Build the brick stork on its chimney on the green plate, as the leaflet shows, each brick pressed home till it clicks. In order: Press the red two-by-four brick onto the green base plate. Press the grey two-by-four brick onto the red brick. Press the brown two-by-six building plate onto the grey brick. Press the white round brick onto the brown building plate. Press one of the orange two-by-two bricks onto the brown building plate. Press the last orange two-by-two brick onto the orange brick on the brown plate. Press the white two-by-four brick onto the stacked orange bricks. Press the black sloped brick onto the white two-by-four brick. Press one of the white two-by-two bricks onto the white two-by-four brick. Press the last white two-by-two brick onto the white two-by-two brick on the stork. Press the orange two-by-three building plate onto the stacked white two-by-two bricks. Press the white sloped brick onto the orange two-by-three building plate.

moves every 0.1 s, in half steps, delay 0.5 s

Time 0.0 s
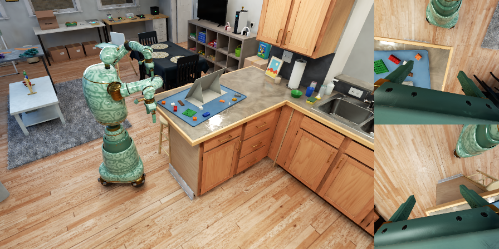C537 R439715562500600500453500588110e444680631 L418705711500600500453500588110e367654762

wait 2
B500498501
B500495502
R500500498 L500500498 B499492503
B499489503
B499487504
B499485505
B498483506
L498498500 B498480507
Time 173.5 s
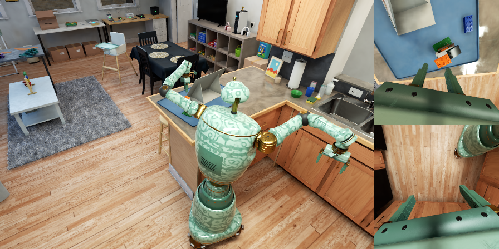C537 R689728449500600500427500568110e678692521 L498718662500600501520501402043e458689607

B438516452
B442514456
B448512460
B455510466
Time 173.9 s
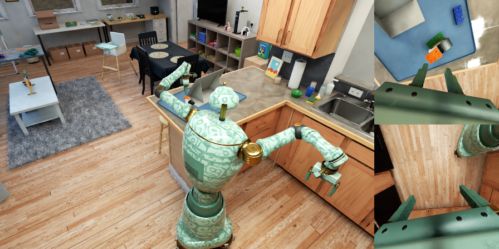C537 R658728418500600500437500577110e654691487 L496717654500600501507501400043e450689605

B464509473
B474506480
B485503488
hold
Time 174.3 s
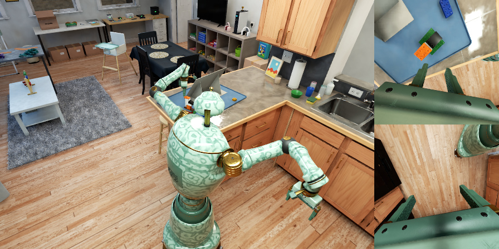C537 R623728391501600500448500585110e628691460 L494717647501600501494501400043e441689605

hold
hold
hold
hold
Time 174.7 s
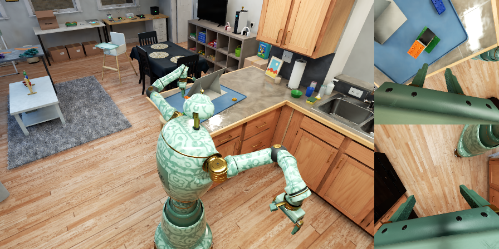C537 R605728380501600500453500588110e615691449 L492718643501600501487501401043e437689605

hold
hold
hold
B499501499
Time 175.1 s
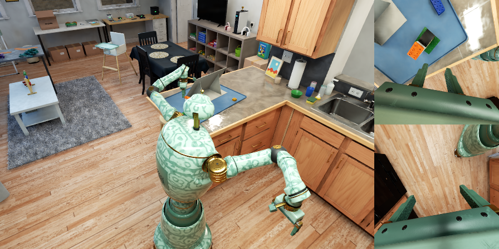C537 R605728380500600500453500588110e615691449 L493718644501600501487501401043e437689605

B497504498
B496506496
B494508494
B492510493
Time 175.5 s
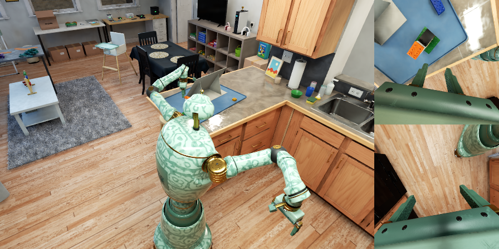C537 R605728380500600500453500588110e615691449 L493718643501600501487501401043e437689605

B491513492
B490515491
B488517489
B486519487
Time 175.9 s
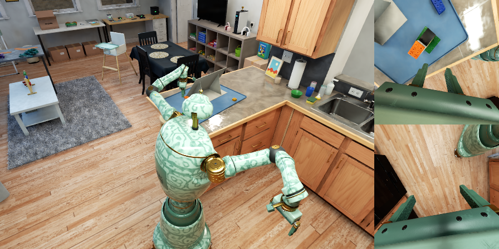C537 R602728380500600500454500589110e612691449 L492718645501600501486501401043e436689606

B485521486
B483523485
B482525484
B481527482
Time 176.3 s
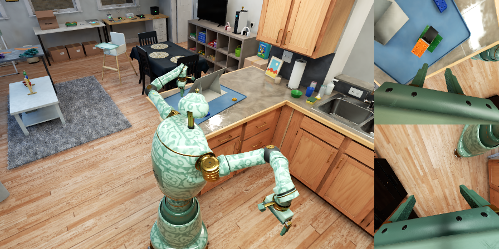C537 R592728381500600500457500590110e604691449 L490718648501600501483501401043e433689612

B480529481
B478531480
B477532479
B476533478
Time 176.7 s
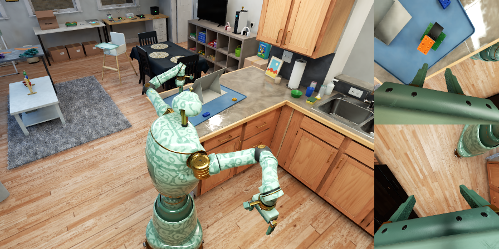C537 R577728382500600500461500592110e591691449 L487718654501600501479501402043e428689620

B476535477
B475537476
B474538476
B473538475
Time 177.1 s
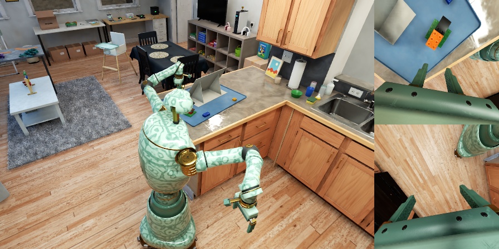C537 R556728384500600500466500594110e575691451 L483718661501600501473501404043e422689631

B472539474
B471541473
B471542473
B471542473
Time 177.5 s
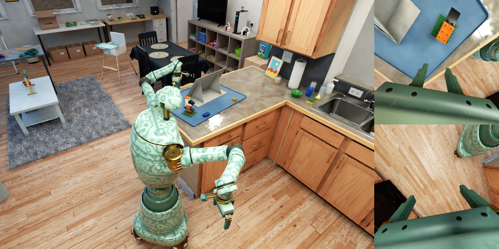C537 R530728390500600500474500597110e556691454 L478718672501600500465501406043e416689645

B470542472
B470543472
B470544472
B470544472
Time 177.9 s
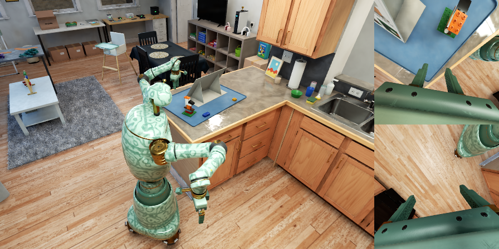C537 R506728396500600500481500598110e535691460 L475718681501600500459501409043e411689660

B469544471
B469543471
B470543472
B470543472
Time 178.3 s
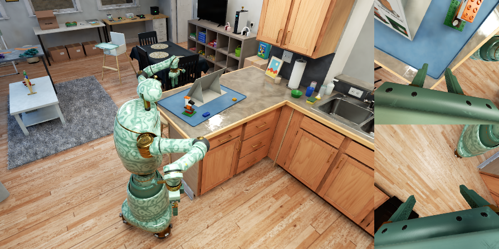C537 R479728406500600500489500599110e513691467 L472717693501600500451501413043e406689677

B470543472
B471542473
B471541474
B472541474
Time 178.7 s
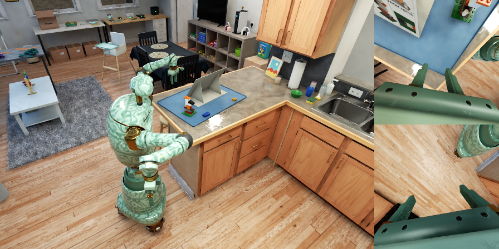C537 R452728419500600500498500600110e492691476 L470717705501600500444501417043e403689695

B472540474
B473539474
B474537475
B475536476
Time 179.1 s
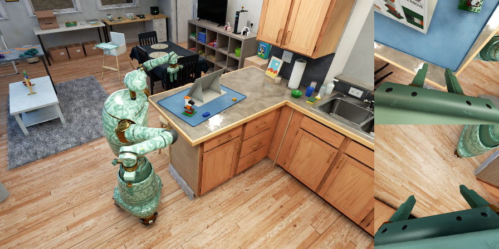C537 R428728433500600500506500600110e472691487 L469718717501600500437501422043e402689713

B475535477
B476534478
B477532480
B479530481
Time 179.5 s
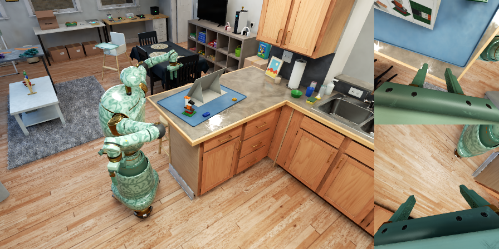C537 R406728448500600500514500599110e454691499 L469718728501600500432501427043e402689729

B480528481
B481527482
B482525484
B484523485
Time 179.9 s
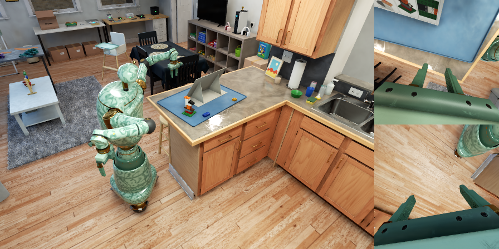C537 R389728463500600500520500598110e440691510 L470718737501600500427501432043e402689743

B485521486
B486519487
B488517489
B490514491
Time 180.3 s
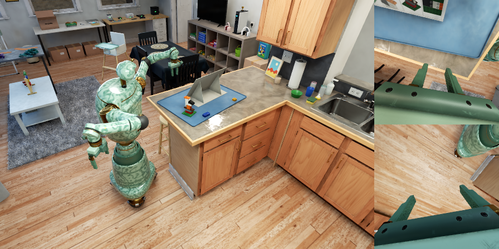C537 R375728475500600500525500597110e429691519 L471718745501600500423501436043e404689754

B491512492
B492510493
B494508494
B496506496
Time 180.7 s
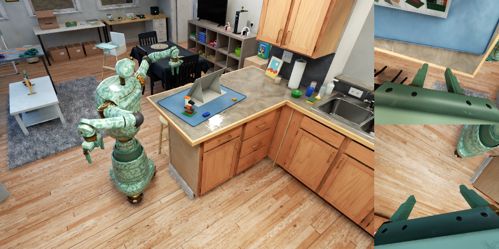C537 R366728484500600500529500596110e421691526 L472718750501600500421501439043e405689762

B497504498
hold
hold
hold
